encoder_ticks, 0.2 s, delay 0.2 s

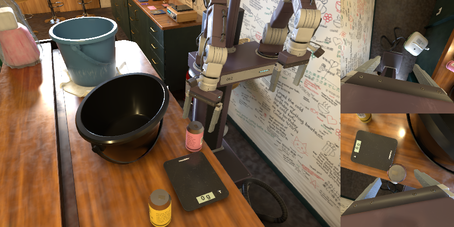R joints 28 20 111 -14 37 44, 394 -406 1100, 12 -23 -97, -88 -47 0, 110. L joints -32 26 78 0 75 32, 406 -32 1186, 0 0 -100, 0 -100 0, 110. Torso joints 772. Camera 1029 -774 1734, -72 29 -63, 37 93 0
2363,2281,3311,1887,2470,2554,110,1680,2349,2939,2048,2904,2415,110,772

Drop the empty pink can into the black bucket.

2379,2366,3323,1851,2369,2585,110,1680,2349,2940,2048,2904,2415,110,772
